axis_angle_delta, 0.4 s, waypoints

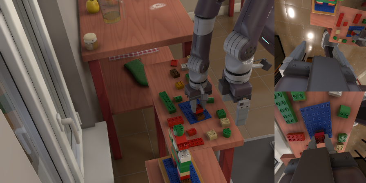R 378 37 814, 0 0 -100, -99 -16 0, 30. L 352 311 1059, 0 0 -100, 0 -100 0, 94. Base. Camera 656 958 1759, -3 -75 -65, -98 15 -12

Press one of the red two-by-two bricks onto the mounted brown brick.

right position: 0.0 0.0 -0.4; gripper: 2.1
left position: 0.0 0.0 0.0; rotation: 0.23 -0.97 0.01 0.1
base: 0.0 0.0 0.0
